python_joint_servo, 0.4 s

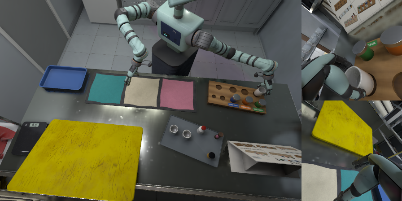R joints 117 28 -90 83 -130 86 -121, 557 63 194, 0 0 -100, 100 0 0, 81, tips 13 -10 103, 18 89 104, 3 90 105. L joints -39 32 90 89 83 -94 23, -74 759 74, 0 0 -100, -32 -95 0, 47, tips 12 -6 104, 17 -65 105, 3 -66 105. Torso joints 228. Base. Camera 906 530 1055, -33 -29 -90, -68 73 1
right.servo_j([2.039, 0.488, -1.573, 1.442, -2.269, 1.500, -2.103])
right.gripper.move(0.081)
right.move_thumb(0.013, -0.010, 0.103)
right.move_index(0.018, 0.089, 0.104)
right.move_middle(0.003, 0.090, 0.105)
left.servo_j([-0.675, 0.561, 1.567, 1.547, 1.442, -1.640, 0.409])
left.gripper.move(0.047)
left.move_thumb(0.012, -0.006, 0.104)
left.move_index(0.017, -0.065, 0.105)
left.move_middle(0.003, -0.066, 0.105)
torso.move(0.228)
base.move(0.000, 0.000, 0.000)

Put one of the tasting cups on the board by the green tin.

left.servo_j([-0.660, 0.548, 1.558, 1.543, 1.422, -1.618, 0.390])
left.gripper.move(0.032)
left.move_thumb(0.013, -0.024, 0.102)
left.move_index(0.017, -0.055, 0.104)
left.move_middle(0.003, -0.060, 0.104)
